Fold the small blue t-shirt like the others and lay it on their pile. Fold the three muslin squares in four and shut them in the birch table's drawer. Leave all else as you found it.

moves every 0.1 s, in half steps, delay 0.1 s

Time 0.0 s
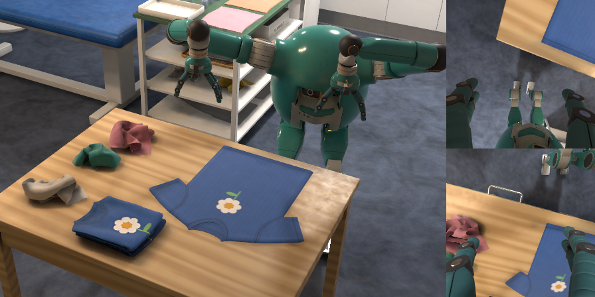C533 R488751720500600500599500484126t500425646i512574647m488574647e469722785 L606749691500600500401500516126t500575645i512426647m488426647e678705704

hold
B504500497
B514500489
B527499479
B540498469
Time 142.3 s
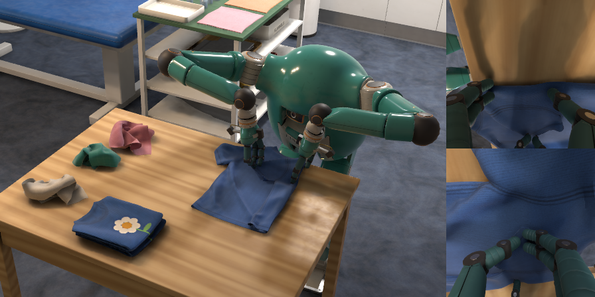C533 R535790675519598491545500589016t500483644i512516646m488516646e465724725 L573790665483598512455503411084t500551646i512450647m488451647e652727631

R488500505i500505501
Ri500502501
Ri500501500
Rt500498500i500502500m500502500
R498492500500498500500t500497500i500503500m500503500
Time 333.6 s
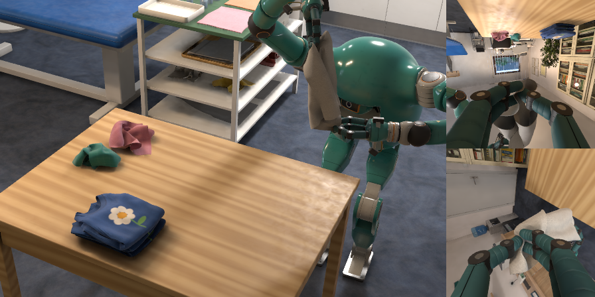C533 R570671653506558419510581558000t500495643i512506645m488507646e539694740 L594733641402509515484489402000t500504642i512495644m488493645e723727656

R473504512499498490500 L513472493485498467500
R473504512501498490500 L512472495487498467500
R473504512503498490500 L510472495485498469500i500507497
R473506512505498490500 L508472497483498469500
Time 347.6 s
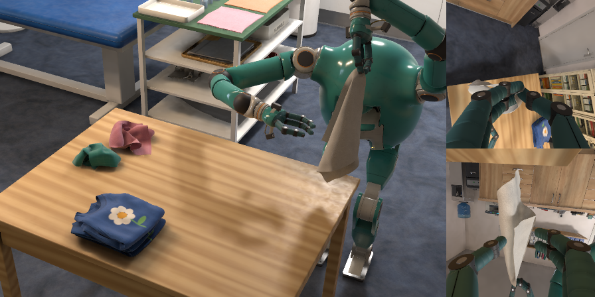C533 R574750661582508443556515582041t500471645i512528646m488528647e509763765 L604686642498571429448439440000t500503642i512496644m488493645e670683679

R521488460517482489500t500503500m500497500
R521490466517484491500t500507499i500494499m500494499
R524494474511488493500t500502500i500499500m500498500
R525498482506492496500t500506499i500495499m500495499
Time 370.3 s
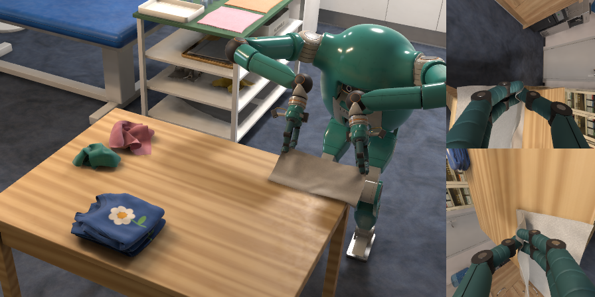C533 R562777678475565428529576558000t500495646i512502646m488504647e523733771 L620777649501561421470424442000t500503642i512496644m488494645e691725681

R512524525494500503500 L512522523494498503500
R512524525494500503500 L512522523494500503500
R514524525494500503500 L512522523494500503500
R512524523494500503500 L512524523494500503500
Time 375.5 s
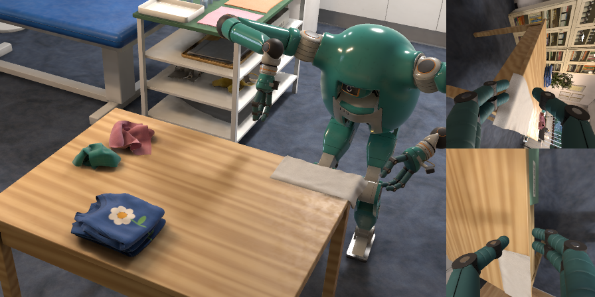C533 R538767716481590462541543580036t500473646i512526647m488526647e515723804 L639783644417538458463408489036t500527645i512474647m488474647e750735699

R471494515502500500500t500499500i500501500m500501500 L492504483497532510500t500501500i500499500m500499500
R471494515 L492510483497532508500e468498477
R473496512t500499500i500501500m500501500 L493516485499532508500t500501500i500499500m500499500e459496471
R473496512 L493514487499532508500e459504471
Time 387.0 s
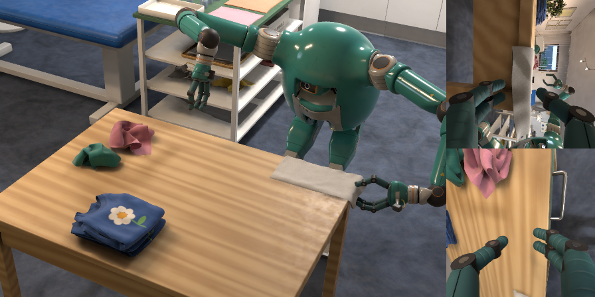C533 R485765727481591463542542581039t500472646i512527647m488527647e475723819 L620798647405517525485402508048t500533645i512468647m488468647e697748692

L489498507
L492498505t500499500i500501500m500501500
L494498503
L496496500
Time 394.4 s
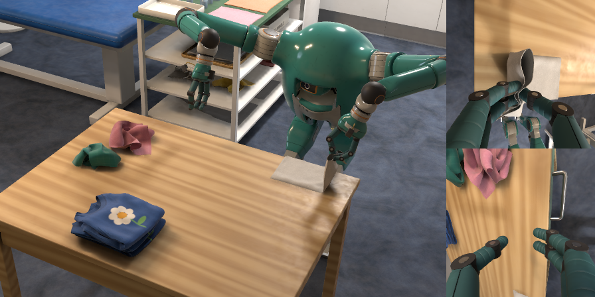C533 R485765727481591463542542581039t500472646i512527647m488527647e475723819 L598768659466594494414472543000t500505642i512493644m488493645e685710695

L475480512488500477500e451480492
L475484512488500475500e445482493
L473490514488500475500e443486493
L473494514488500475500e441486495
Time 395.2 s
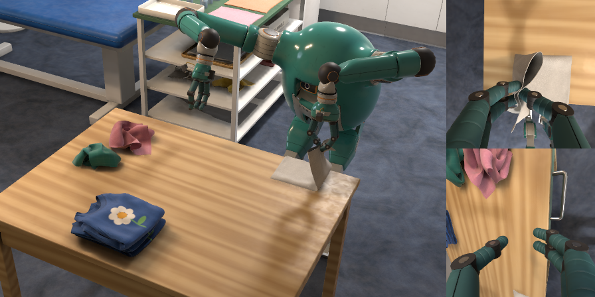C533 R485765727481591463542542581039t500472646i512527647m488527647e475723819 L587765664502597475411513545000t500505642i512493644m488493645e659703693

L465518519488500477500
L465518519488502475500
L465520519488500475500
L465522517486500475500
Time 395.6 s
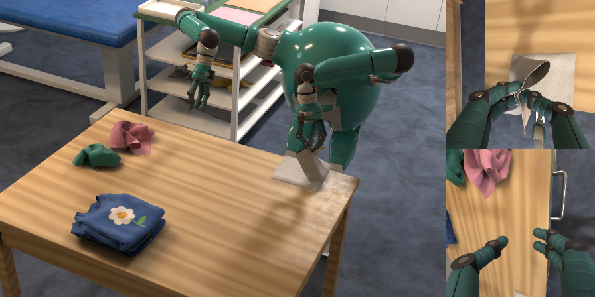C533 R485765727481591463542542581039t500472646i512527647m488527647e475723819 L580768668519593467416532543000t500505642i512493644m488493645e642702696

L467524517486500475500
L467528519488500477500
L465532517488500477500
L465532517488502477500
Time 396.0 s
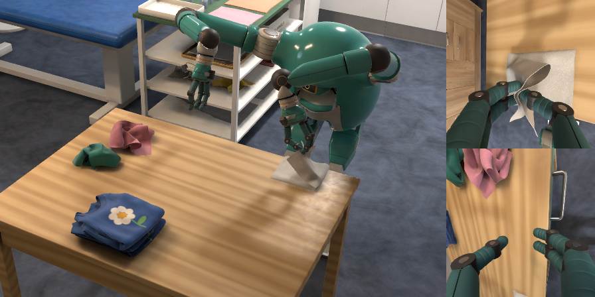C533 R485765727481591463542542581039t500472646i512527647m488527647e475723819 L573774671535584459423551539000t500505642i512493644m488493645e624706700

L467532517488502477500i500507497
L469532517488500479500e425530535
L469532517490500481500e429528540
L469532517491500483500e435532540
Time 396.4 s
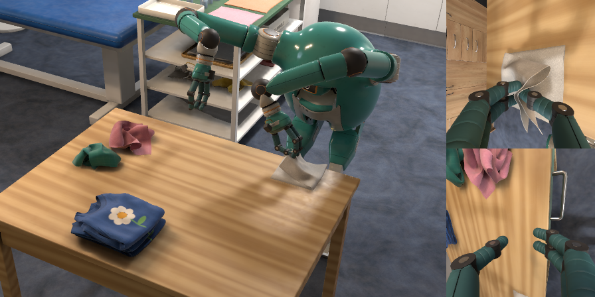C533 R485765727481591463542542581039t500472646i512527647m488527647e475723819 L566781675548574452433566534000t500505642i512493644m488493645e608712707

L469534515491500483500
L471534515491500485500
L477528512493502489500
L485520507495502490500
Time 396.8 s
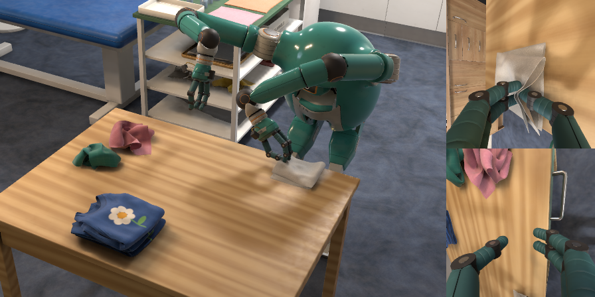C533 R485765727481591463542542581039t500472646i512527647m488527647e475723819 L560787678556565448441575530000t500505642i512493644m488493645e597721714

L492510505
hold
hold
L500500498
L502500496
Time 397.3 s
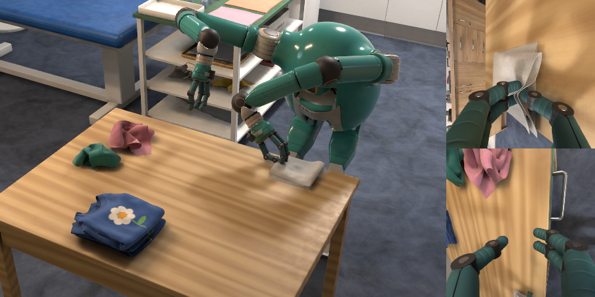C533 R486765727481591463542542581039t500472646i512527647m488527647e475723819 L559788678557563447443576529000t500505642i512493644m488493645e595724715

L503502494
L505502492
L505500492
hold
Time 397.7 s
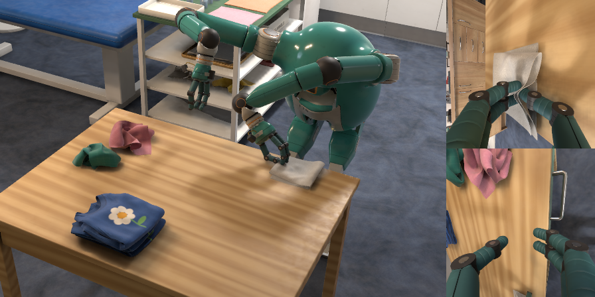C533 R485765727481591463542542581039t500472646i512527647m488527647e475723819 L560789677557563447443576530000t500505642i512493644m488493645e596724714

L502500498
hold
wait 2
L500498500t500494497i500505498m500506498
L502498498t500495498i500504499m500505499
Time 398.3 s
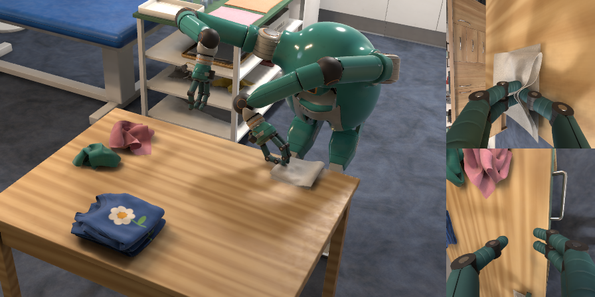C533 R485765727481591463542542581039t500472646i512527647m488527647e475723819 L561789676557563447443576530000t500505642i512493644m488493645e596723714

L502498498t500498500i500502500m500502500
L502498498t500505501i500496501m500496500
L502496500t500509502i500493502m500493501
L502496500500498498500t500509502m500493501
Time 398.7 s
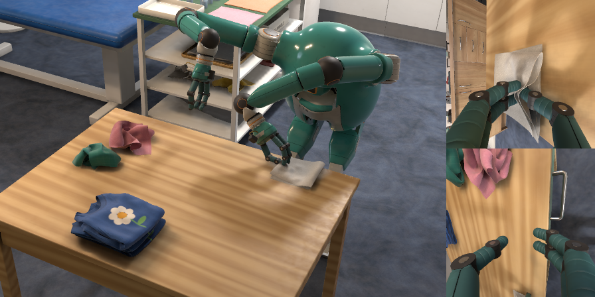C533 R485765727481591463542542581039t500472646i512527647m488527647e475723819 L561788676557563447443576530003t500510644i512490646m488490645e596723714

L502498500t500508501i500493501m500493501
L502500500t500505501i500495500m500495501
L502498498t500505500i500495500m500495500
L502496498
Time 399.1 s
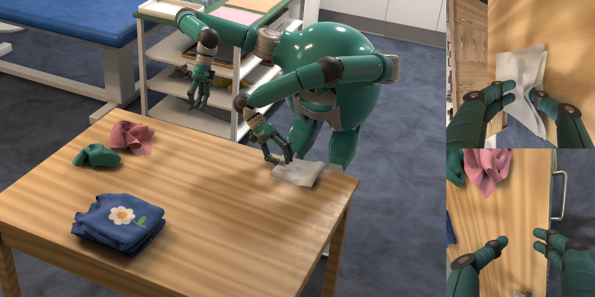C533 R485765727481591463542542581039t500472646i512527647m488527647e475723819 L561788676558563448443577529018t500518645i512483646m488483647e596723714

Lt500502500m500498500
hold
hold
L494500503
L489500507t500501500i500499500m500499500
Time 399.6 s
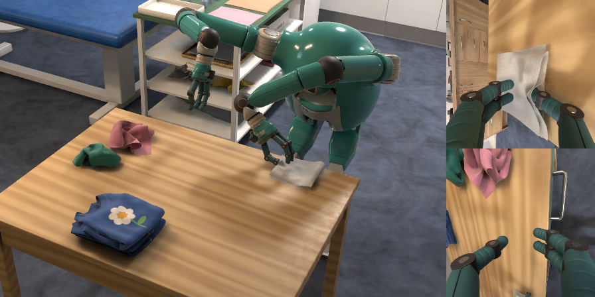C533 R485765727481591463542542581039t500472646i512527647m488527647e475723819 L561787676558563448443577529022t500520645i512481647m488481646e596723714

L481502512
L477500512
L475500514500502502500
L477500514i500499500m500499500
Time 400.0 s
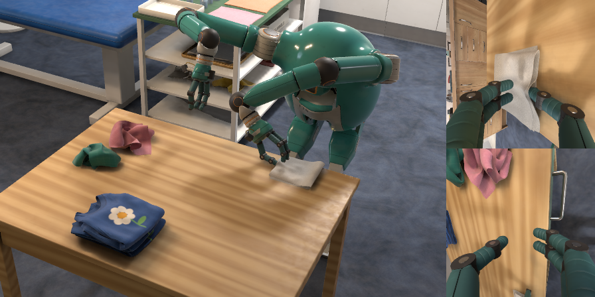C533 R485765727481591463542542581039t500472646i512527647m488527647e475723819 L557787678557563448443577529023t500521645i512481647m488481646e593725717

L477498512
L477496512500500502500t500502500i500498500m500498500
L479490514501502508500
L481482514503504516500t500502500i500498500m500498500
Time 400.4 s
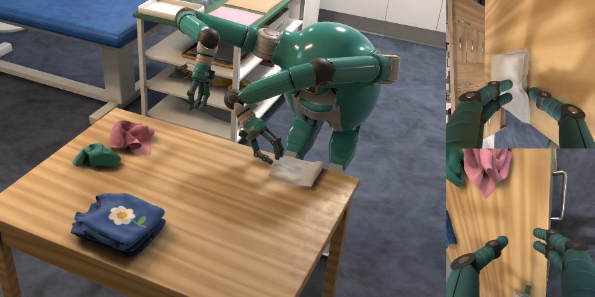C533 R485765727481591463542542581039t500472646i512527647m488527647e475723819 L552786681555565447441575530026t500522645i512479647m488479646e590727720

L483468513506504518500
L485462513506504518500t500502500i500498500
L487464511503502514500t500501500i500499500m500499500
L491472509503502510500
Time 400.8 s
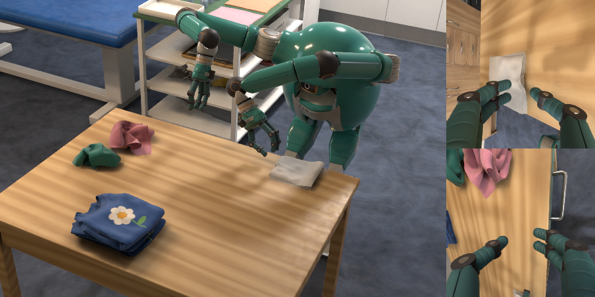C533 R486765727481591463542542581039t500472646i512527647m488527647e475723819 L548779684545572448433566534030t500524645i512477647m488478647e594719719

L494486504
L498496500500500502500
L500500500
hold
B499500500
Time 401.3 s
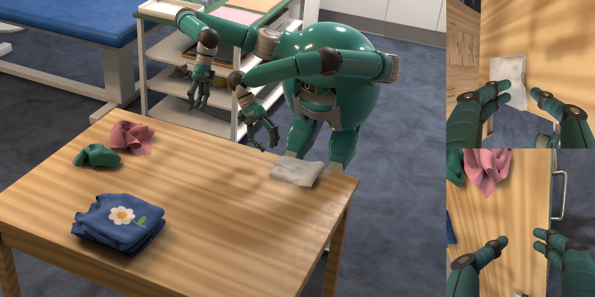C533 R485765727481591463542542581039t500472646i512527647m488527647e475723819 L547777685543574448432564535030t500524645i512477647m488477647e595717719

B493501500
B480503500
B466506500
B454507500
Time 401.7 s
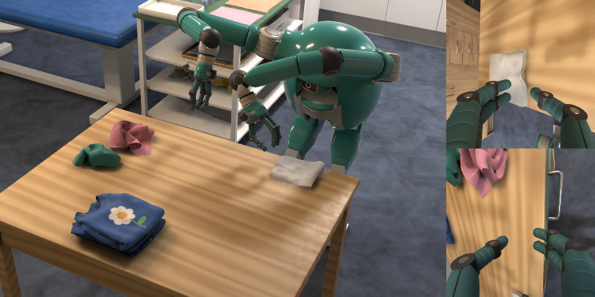C533 R490765733481591463542542581039t500472646i512527647m488527647e480723825 L552778690544574449432564535030t500524645i512477647m488477647e599717725

B446508500
B441509501
B439510501
B441509500
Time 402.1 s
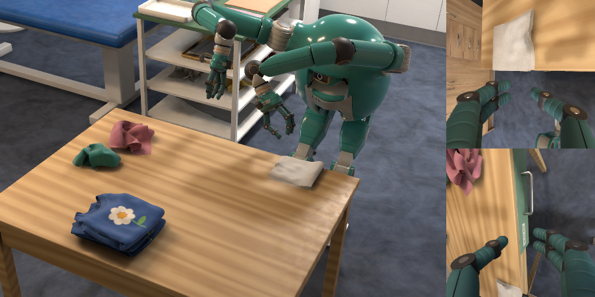C533 R505765754481591463542542581039t500472646i512527647m488527647e494723845 L567777711544574448432564534030t500524645i512477647m488477647e614717745

B448508500
B457506500
B469505500
B483503500
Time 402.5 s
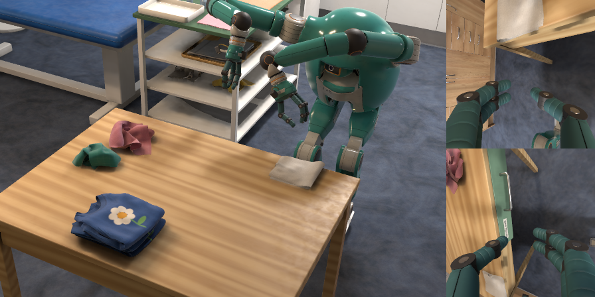C533 R516765770481591463542542581039t500472646i512527647m488527647e506723861 L578777727543574448432564534030t500524645i512477647m488477647e625717761

hold
hold
hold
hold
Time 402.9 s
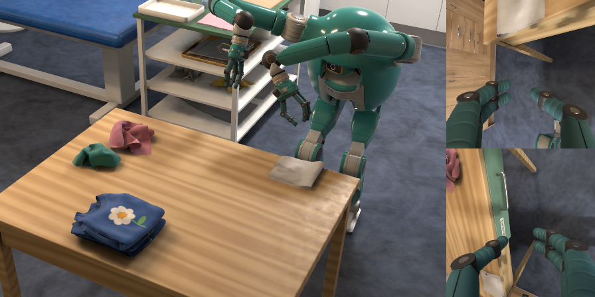C533 R517765770481591463542542581039t500472646i512528647m488527647e506723862 L579778727543574448432564535030t500524645i512477647m488477647e626717762

hold
hold
hold
R490512499496500502500 L514494497501498506500
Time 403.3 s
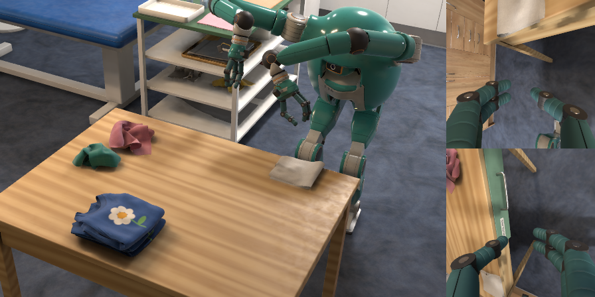C533 R517765770481591463542542581039t500472646i512528647m488527647e506723862 L579777728543574448432564534030t500524645i512477647m488477647e626717762

R480524500490500505500 L529488491501498512500
R468536499487500507500 L547480486500496518500
R459546495483500509500 L557478483500494522500
R457550496479500510500 L563474483500494526500
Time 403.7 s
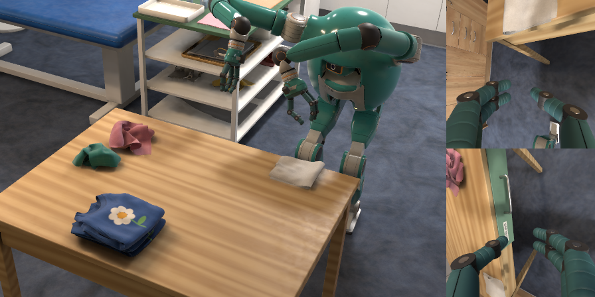C533 R510772770476586455539551576039t500472646i512528647m488527647e506725868 L588774725535578449423555532030t500524645i512477647m488477647e639707754

R457550496479498510500 L565476482502494526500
R459548495479498510500 L565478484502494526500e602472453
R461548495481500510500 L565480484502494526500e606486453
R463546493481500510500 L565482482502494526500e608502453
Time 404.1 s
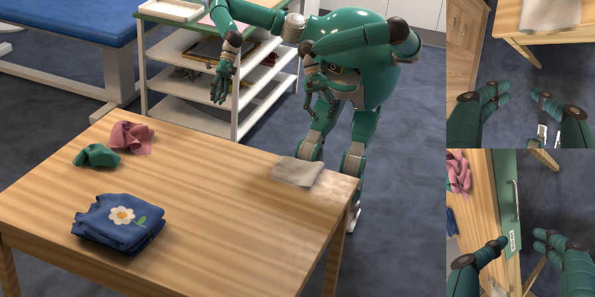C533 R501782768470576442534565568039t500472646i512528647m488527647e507727874 L601769722521585451413539530030t500524645i512477647m488477647e661700744

R467544493479500510500 L565480482500494526500e607510459
R471542492479500510500 L567484482500494524500e609518465
R473540492481500510500 L567486482500494524500e610518475
R477540490483500509500 L567486482504494522500e603514487
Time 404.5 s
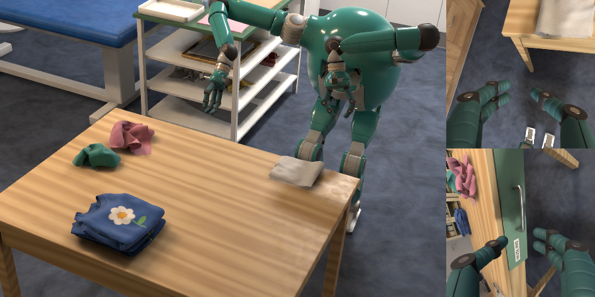C533 R495791766466564432529577557039t500472646i512528647m488527647e507729875 L615766718506587451406521526030t500524645i512477647m488477647e685703737

R479538490483500509500 L563488485506494518500
R483528491487500507500 L547492490505494512500
R489518493492500505500 L532494493503496506500
R492514495494500503500 L524496494502498504500
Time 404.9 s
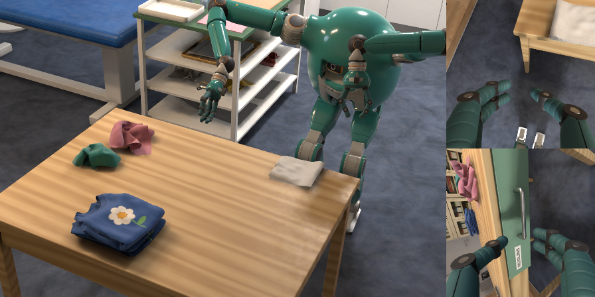C533 R491797764463556426525583550039t500472646i512528647m488527647e506732873 L626764716499589454403511523030t500524645i512477647m488477647e700705737

R494514495494500503500e496518496 L524496494503498506500e534516499
R494514495494500503500e496528502 L526496494503498506500e536522497
R497516492494500503500e494538504 L524496494502498504500e530516499
R501512490494498503500e495546508 L520496494502498504500
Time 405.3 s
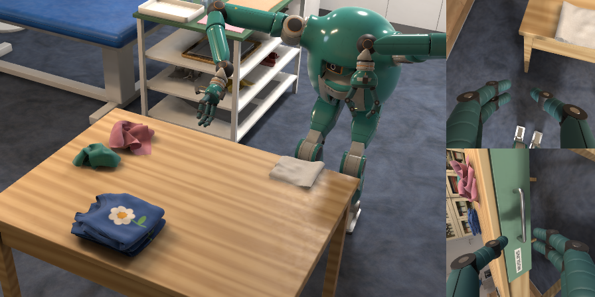C533 R490800762462552423523586546039t500472646i512528647m488527647e505738873 L631763715496589455403506522030t500524645i512477647m488477647e708708737

R497512494496500502500 L518498496502498504500
R486508505496502502500e500546518 L518498496502500504500
R490508503494502503500e502566528 L520498494502500504500
R492510501494502503500e504568522 L518496494502498504500
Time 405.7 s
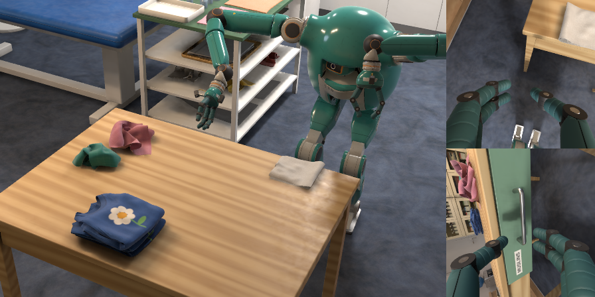C533 R489802762461549422522587544039t500472646i512528647m488527647e504749877 L635763714493590457402503521030t500524645i512477647m488477647e713710738

R490504499494502503500e504550518 L518496496502498504500
R492510495492500503500e509574515 L528498494503498506500
R491520489488500505500e524630522 L545494490505496510500
R485524487485500509500e548670518 L559490487505496514500
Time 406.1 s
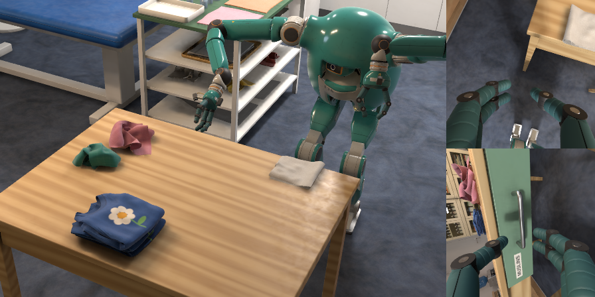C533 R487804760460543419520590539039t500472646i512528647m488527647e507766881 L641761712490590458402498519030t500524645i512477647m488477647e722712741

R485532489485502509500e569680508 L569496486507494513500
R487528487485502509500e576652494 L563494487507494513500
R493524489489500507500e563608487 L549496490505496512500
R495514492492500505500e543566488 L534498493503498508500
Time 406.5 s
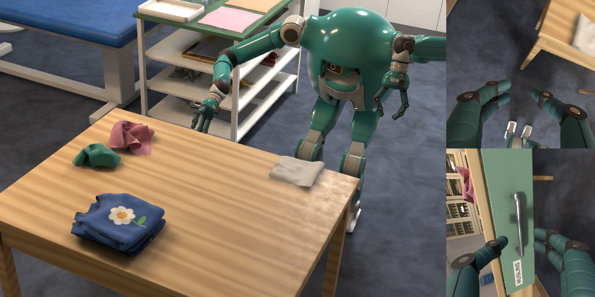C533 R484810758458533416515594530039t500472646i512528647m488527647e521797881 L654760710482591462402487515030t500524645i512477647m488477647e737717748

L516500497
hold
hold
hold
R499502494
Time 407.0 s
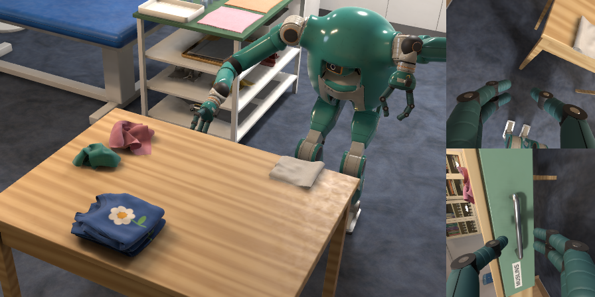C533 R484811758457531415514595528039t500472646i512528647m488527647e523801880 L656760710481591462402486515030t500524645i512477647m488477647e739718749

R495504488t500501500i500499500m500498500e509512485
R490504481498500500500m500499500e510516477
R488506477e506514473 L500500500
R488508475t500505499i500496499m500496499e503512470
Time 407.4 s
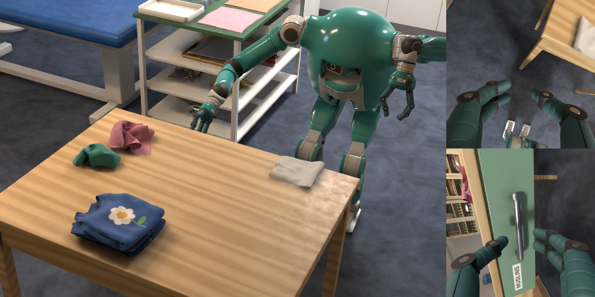C533 R482811755457531415514595527037t500472646i512527647m488526647e524803876 L656760710481591462402486515030t500524645i512477647m488477647e739718749

R488506475t500503500i500497500m500497500e505512469
R488504475t500505499i500497499m500496499e505510469
R488506477t500501500i500498500m500499500e504508472
R490506481
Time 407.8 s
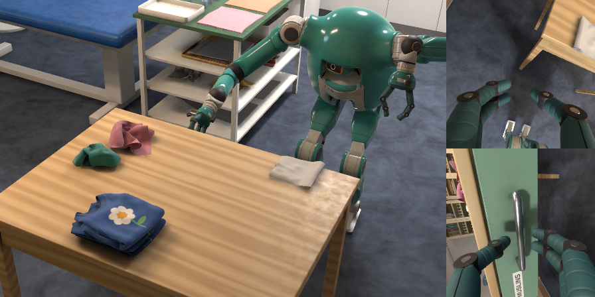C533 R479813749457531415514595527030t500477645i512524646m488523646e525806869 L656760710481591462402486515030t500524645i512477647m488477647e739718749

R493504487
R495502492
hold
hold
